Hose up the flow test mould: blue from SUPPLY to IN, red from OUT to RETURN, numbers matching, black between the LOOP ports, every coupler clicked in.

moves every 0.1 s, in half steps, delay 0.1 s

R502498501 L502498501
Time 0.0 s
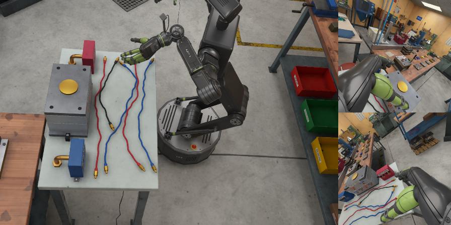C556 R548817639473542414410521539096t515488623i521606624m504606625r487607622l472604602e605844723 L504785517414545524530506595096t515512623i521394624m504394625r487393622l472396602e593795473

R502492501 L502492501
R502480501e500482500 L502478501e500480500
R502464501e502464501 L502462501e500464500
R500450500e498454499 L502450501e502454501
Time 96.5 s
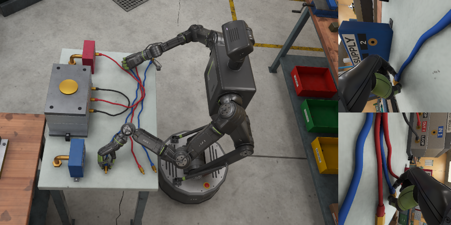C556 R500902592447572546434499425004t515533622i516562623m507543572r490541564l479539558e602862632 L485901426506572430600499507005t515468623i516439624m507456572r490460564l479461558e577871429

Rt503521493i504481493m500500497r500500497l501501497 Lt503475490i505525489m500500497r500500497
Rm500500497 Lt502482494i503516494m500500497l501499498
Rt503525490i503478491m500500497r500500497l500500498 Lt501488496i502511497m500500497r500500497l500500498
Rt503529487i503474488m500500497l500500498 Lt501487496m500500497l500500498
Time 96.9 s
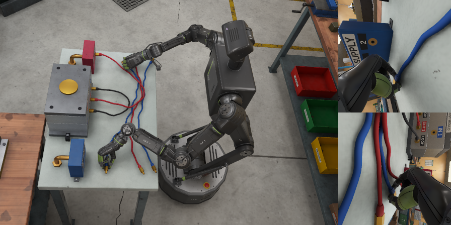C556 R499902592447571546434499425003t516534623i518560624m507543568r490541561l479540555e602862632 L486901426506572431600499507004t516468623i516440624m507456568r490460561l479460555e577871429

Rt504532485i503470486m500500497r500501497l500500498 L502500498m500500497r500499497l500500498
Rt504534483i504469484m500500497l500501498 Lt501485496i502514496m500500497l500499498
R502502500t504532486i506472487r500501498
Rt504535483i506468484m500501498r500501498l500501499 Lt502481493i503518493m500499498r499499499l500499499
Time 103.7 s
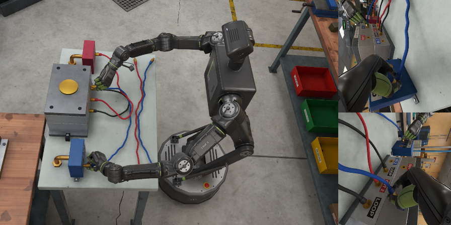C556 R465872525430571496505499400003t518534624i516559625m506545563r490543555l478542551e553851596 L466887422429571499502501400003t517466623i516441624m507455563r490457556l478458551e571848411

L494496502
hold
hold
R498496504500498498500 L496494498500508500500
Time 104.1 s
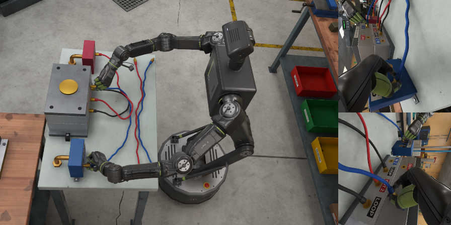C556 R465873525430571495505499400003t518534624i516559625m506545563r490543555l478542551e553851596 L466887422429571499502501400003t517466623i516441624m507455563r490457556l478458551e570848412

R498496506500494496500 L498494496500514500500
R494496504500494500500 L494494498500510502500
R488496503 L490494500500504504500
R484496505498500504500 L486494501
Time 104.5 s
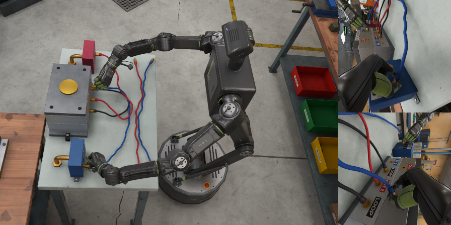C556 R463872525431572493509499400003t518534624i516559625m506545563r490543555l478542551e552850595 L465887422429570504495501400003t517466623i516441624m507455563r490457556l478458551e566845415

R484496505498500506500 L484492499500500506500
R480496505500502506500t500537481 L480492499
R476496507500502506500 L476494499500498506500t498469484i507533481
R470496509500502506500 L472492497500498506500t502468484i507532483
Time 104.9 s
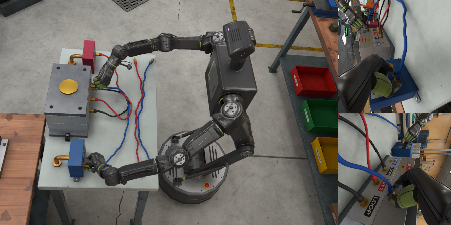C556 R463872524429570492509499400003t520535624i516559625m506545563r490543555l478542551e552850594 L463886421427569505495501400003t518465623i516440624m507455563r490457556l478458551e563843418

R468496509500502506500t500537481 L474494497500500506500
R470496509 L476494499
R476496507 L478494501
L480494501
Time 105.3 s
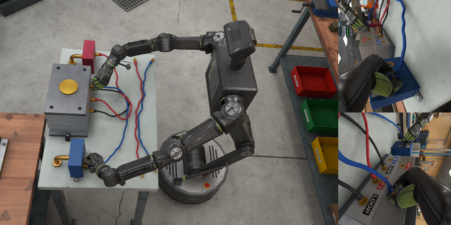C556 R461872525428569492510499400002t522535624i517559624m506545563r490543555l478542551e551850593 L462886421426568505494501400002t521463622i516439625m507455563r490457556l478458551e558838423

hold
R488498505 L490496502
R500502504 L502498504
R502502504 L506498506
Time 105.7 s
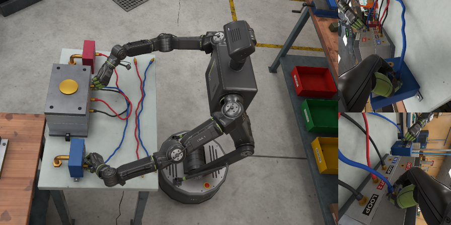C556 R461872525427568492509499400003t521534624i516559624m506545563r490543555l478542551e552851594 L463887421426567504494500400002t521464622i516439625m507455563r490457556l478458551e563843418

L504498506502498502500
R500500504
hold
hold
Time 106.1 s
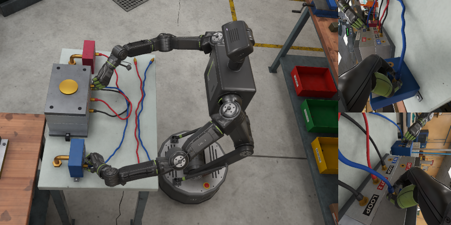C556 R462872525427568493509499400003t521534624i516559624m506545563r490543555l478542551e552851595 L463887421426567504495501400002t520464623i516440625m507455563r490457556l478458551e565845416

R500500504
R504500504 L504496506
R506500504 L506496506
L508496504
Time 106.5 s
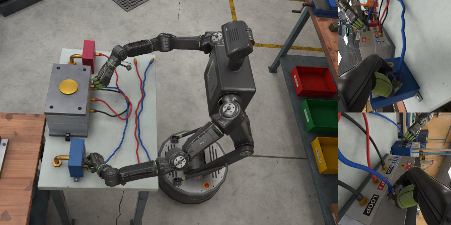C556 R462872525427568493509499400003t520534624i516559624m506545563r490543555l478542551e553851595 L463887421426567504495501400002t520464623i516440624m507455563r490457556l478458551e566846415

R506498504t500530486i505473487 Lt501468484
hold
Rt501534483i506469484
Rt502537481i507466481
hold
